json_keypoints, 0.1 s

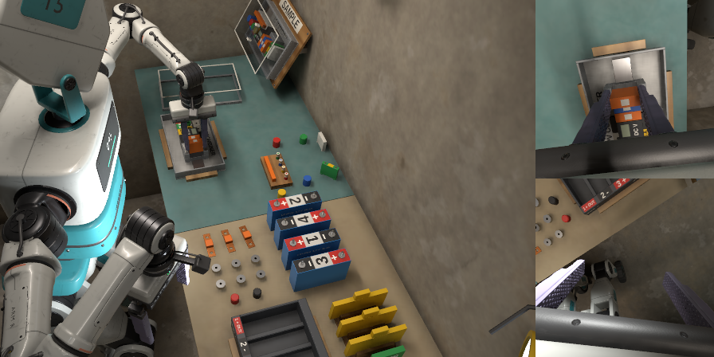R 289 -330 268, 0 0 -100, -42 -91 0, 128. L 304 320 80, 0 -1 -100, -97 -26 0, 43. Base. Camera 421 -806 1187, 7 66 -75, 100 -4 6
{"right": {"points": [289.5, -330.1, 387.5, 320.7, -263.1, 267.5, 258.1, -397.3, 267.6]}, "left": {"points": [303.0, 320.3, 199.6, 273.1, 311.6, 79.5, 333.9, 327.6, 79.7]}, "base": [0.0, 0.0, 0.000]}

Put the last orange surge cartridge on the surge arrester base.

{"left": {"points": [303.0, 320.1, 187.6, 277.1, 312.6, 67.5, 330.0, 326.6, 67.6]}, "base": [0.2, 0.0, 0.000]}
